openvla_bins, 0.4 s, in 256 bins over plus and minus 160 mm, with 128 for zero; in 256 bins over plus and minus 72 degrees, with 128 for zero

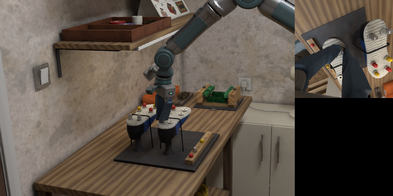R 52 77 1715, -6 93 37, -47 -35 81, 13. Camera 1557, -5 -96 -29

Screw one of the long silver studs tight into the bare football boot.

129 128 129 127 147 134 22
